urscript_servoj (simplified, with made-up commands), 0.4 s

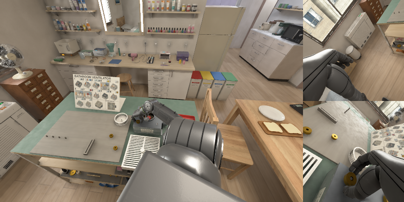R joints -13 38 22 90 59 -58 -34, 409 -479 107, 0 0 -100, 98 19 0, 32, tips 12 17 104, 20 62 105, 5 62 105, -8 34 55, -18 33 50. L joints -57 73 75 129 79 -75 23, 384 414 421, 0 0 -100, -100 0 0, 81, tips 13 10 103, 18 -89 104, 3 -90 105, -11 -90 102, -24 -88 86. Torso joints 880. Base. Head -62 42. Camera 91 -74 757, 34 -66 -67, -89 -46 0
right: servoj([-0.2318, 0.6582, 0.3813, 1.5741, 1.0286, -1.0205, -0.5864])
right: rq_move(153)
right: set_thumb([0.012, 0.017, 0.104])
right: set_index([0.020, 0.062, 0.105])
right: set_middle([0.005, 0.062, 0.105])
right: set_ring([-0.008, 0.034, 0.055])
right: set_little([-0.018, 0.033, 0.050])
left: servoj([-0.9865, 1.2799, 1.3100, 2.2465, 1.3823, -1.3119, 0.4063])
left: rq_move(0)
left: set_thumb([0.013, 0.010, 0.103])
left: set_index([0.018, -0.089, 0.104])
left: set_middle([0.003, -0.090, 0.105])
left: set_ring([-0.011, -0.090, 0.102])
left: set_little([-0.024, -0.088, 0.086])
set_torso([0.880])
set_base([0.000, 0.000, 0.0000])
set_head([-1.0890, 0.7323])

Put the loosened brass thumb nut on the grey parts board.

right: servoj([-0.2302, 0.6615, 0.3800, 1.5685, 1.0366, -1.0212, -0.5989])
right: rq_move(181)
right: set_thumb([0.013, 0.021, 0.104])
right: set_index([0.020, 0.057, 0.105])
right: set_middle([0.005, 0.057, 0.105])
right: set_little([-0.017, 0.033, 0.050])
set_base([0.000, 0.000, 0.0004])
set_head([-1.0872, 0.7321])
